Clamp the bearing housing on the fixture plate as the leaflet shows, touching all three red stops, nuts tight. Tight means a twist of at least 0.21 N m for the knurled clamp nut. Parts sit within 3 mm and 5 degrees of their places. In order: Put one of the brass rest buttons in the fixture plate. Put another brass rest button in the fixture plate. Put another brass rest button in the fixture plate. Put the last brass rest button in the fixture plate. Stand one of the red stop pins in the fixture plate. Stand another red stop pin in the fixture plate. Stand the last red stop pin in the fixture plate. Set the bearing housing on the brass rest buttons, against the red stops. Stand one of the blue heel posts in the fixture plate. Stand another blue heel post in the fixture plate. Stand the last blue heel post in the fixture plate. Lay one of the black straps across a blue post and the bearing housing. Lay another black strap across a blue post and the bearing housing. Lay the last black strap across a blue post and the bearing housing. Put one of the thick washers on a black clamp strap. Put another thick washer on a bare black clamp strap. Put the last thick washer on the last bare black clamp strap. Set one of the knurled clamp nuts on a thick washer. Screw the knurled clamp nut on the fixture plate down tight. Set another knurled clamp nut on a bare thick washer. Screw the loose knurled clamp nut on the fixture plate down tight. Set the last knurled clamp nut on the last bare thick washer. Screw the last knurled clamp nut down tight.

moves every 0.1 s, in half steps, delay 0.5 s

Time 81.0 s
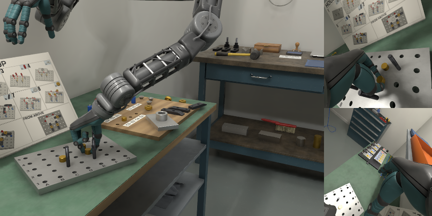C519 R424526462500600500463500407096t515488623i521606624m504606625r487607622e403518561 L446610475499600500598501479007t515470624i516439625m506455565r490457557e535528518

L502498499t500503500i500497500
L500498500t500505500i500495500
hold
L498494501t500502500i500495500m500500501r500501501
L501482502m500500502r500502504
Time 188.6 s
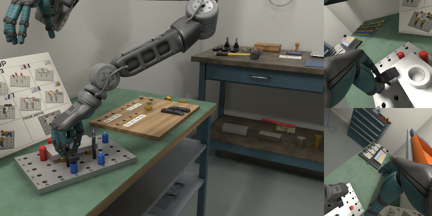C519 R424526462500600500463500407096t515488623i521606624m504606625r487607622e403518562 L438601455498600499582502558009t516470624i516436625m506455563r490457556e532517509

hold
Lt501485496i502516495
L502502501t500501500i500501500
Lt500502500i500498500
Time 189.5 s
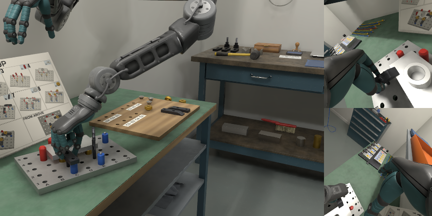C519 R423526462500600500463500407096t515488623i521606624m504606625r487607622e403518562 L438603454497600499582502558011t516471624i516435626m506455563r490457556e530517510

L507446508500510500500m500500505r500501505
L514436521500520500500t500499500i500501500r500501504
L528452540500532500500t501493499i501507499m500500501r500501502e570478476
L537474556500538500500t500499500i500502500m500500501r500500501
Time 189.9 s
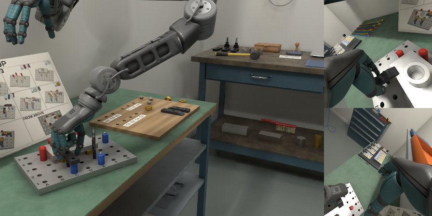C519 R424526462500600500463500407096t515488623i521606624m504606625r487607622e403518562 L438602455498600499582502558020t516478624i515428626m506456568r490458559e531517509

L542494565502540499500t500492499i501509498m500500499r500500499
L543500569502540499500t499502500i499498500m500500501r500500501
L542502567500540500500
L544502566500540500500t500504501r500500501
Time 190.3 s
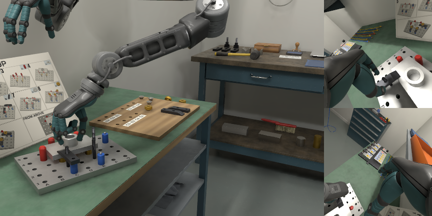C519 R424526462500600500463500407096t515488623i521606624m504606625r487607622e403518562 L440591458498600499587503549020t515478624i515428626m506457574r490460565e539515506

L542500567502540499500
L542500567502540499500
L542500567502540499500e540488503
L545502568502538499500e538488503
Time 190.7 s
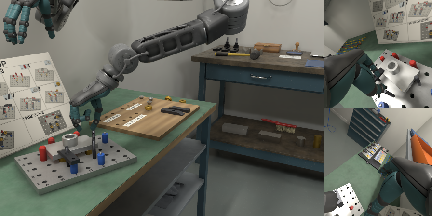C519 R423526462500600500463500407096t515488623i521606624m504606625r487607622e403518562 L449589471498600499597503523013t515473624i515433625m507457574r490460566e553512504

L544500566500538500500
L542502567500540500500
L542502567500540500500
L542500567501540498500
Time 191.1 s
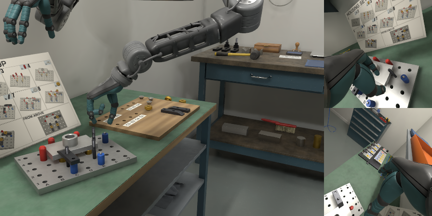C519 R423526462500600500463500407096t515488623i521606624m504606625r487607622e403518562 L458589485497600500600503494018t515476624i515430625m507457574r490460566e564511505

L542500567501540498500
L542500567500540500500
L542500567500540500500
L544500566502540499500e517490501
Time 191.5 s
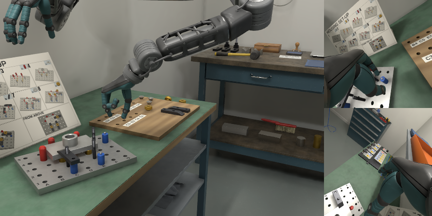C519 R424526462500600500463500407096t515488623i521606624m504606625r487607622e403518562 L467589499497600500594503466018t515476624i515430625m507457574r490460566e572509506

L542500567501540498500
L542500565499538498500
L542502567500538500500
L543502569500540500500
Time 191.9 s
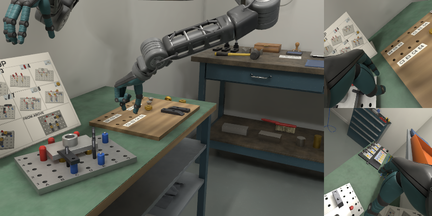C519 R424526462500600500463500407096t515488623i521606624m504606625r487607622e403518562 L478589515498600501578502438018t515476624i515430625m507457574r490460566e579509508

L542500567499540498500
L542500567499540498500
L542500567501540498500
L545500568502540499500e500498500
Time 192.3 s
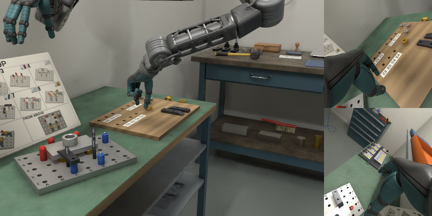C519 R424526462500600500463500407096t515488623i521606624m504606625r487607622e403518562 L486589527498600501560502420018t515476624i515430625m507457574r490460566e581507509

L542500567500540500500
L542500567499540498500
L543500569499540498500
L543500569500538500500
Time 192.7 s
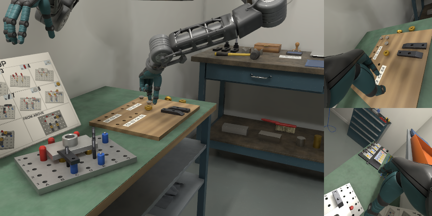C519 R424526462500600500463500407096t515488623i521606624m504606625r487607622e403518561 L496589543499600501531501405018t515476624i515430625m507457574r490460566e583507510

L542500567500538500500
L542500567499540498500
L542504567499540498500
L542510565499538498500e473522501
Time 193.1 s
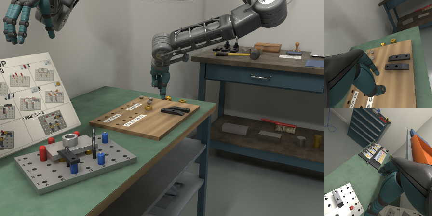C519 R423526462500600500463500407096t515488623i521606624m504606625r487607622e403518562 L505589557499600501503501400018t515476624i515430625m507457574r490460566e583508511

L533532551499536498500
L522554533499532498500
L511556516500520500500
L504546505
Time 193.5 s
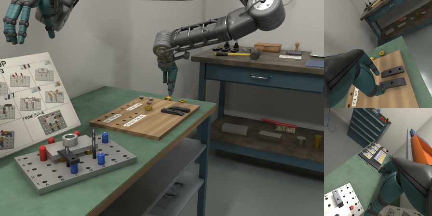C519 R423526462500600500463500407096t515488623i521606624m504606625r487607622e403518562 L513589569499600500478500402018t515476624i515430625m507457574r490460566e582510511

L502526499
hold
hold
hold
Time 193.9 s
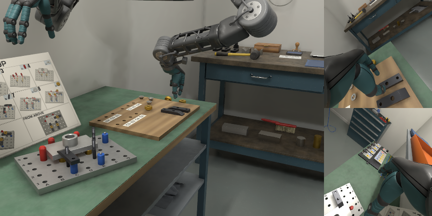C519 R423526462500600500463500407096t515488623i521606624m504606625r487607622e403518561 L520597578500600500455500411018t515476624i515430625m507457574r490460566e575516512

L503510503501502498500
L508522506
L509534508501504498500
L508536506t500494500i500504500
L505532503
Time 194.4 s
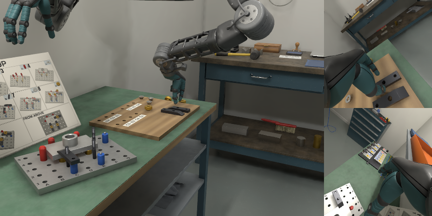C519 R424526462500600500463500407096t515488623i521606624m504606625r487607622e403518561 L520601579500600500454500411018t515476624i515430625m507457574r490460566e574518514

L502522501t500494500i500504500
L502512499t500500499i500504500
Lt500501500i500504500
Lt500493498i501506498m500500499r500500499
